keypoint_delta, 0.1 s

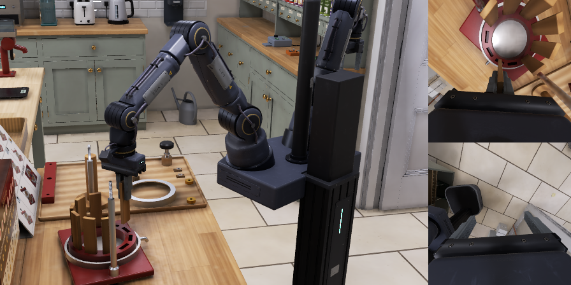R 578 538 2308, 0 100 0, 73 0 68, 110. L -224 682 1372, 0 100 0, -90 0 44, 9. Base. Camera 1704, 1 36 93, 100 -3 0

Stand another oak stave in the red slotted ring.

R500500500 L506501449508500495491500501
